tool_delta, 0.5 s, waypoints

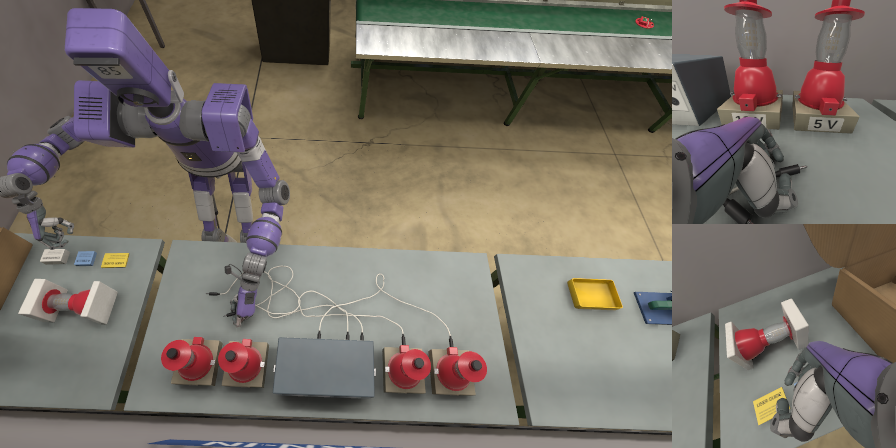R -870 1082 518, 70 72 0, -50 48 -72, 11, tips 17 28 106, 17 66 108, 6 43 74, -10 40 66. L -332 1250 300, -55 82 -16, -28 0 96, 11, tips 18 -29 106, 17 -65 108, 7 -43 74, -10 -40 66. Base. Camera 1254, 3 88 48, 100 -3 0

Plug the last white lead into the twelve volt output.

R500500500500500500501t500500500i500500500m500500500r500500500 L500500506500500500499t500498501i500503500m500500500r500500500
